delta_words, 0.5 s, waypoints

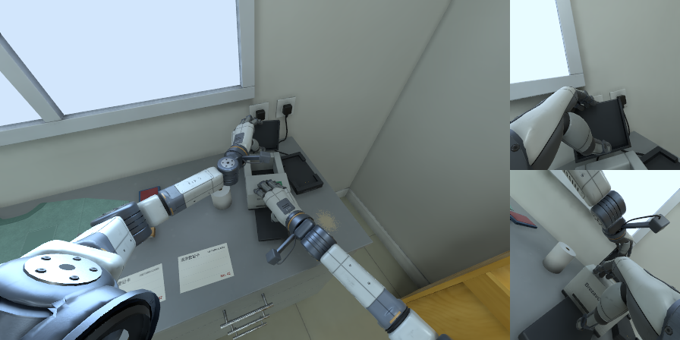R 33 555 359, -24 81 53, -46 -57 67, 89, tips 15 -7 124, 23 97 127, 5 97 126, -12 101 121, -28 101 104. L 18 457 567, 48 60 64, 16 65 -74, 78, tips 15 -2 125, 21 -93 126, 3 -98 125, -12 -97 121, -28 -98 105. Camera 641, 0 74 67, 100 0 0

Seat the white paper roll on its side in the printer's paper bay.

R right 31 up 28 near 14 tipaway 0 open 4t500500500i498504498m499503499r500500500l500500500 L left 72 up 4 near 62 tipnear 7 cw 2 tipright 15 open 5t500503500i500497500m500502500r499500500l500501501
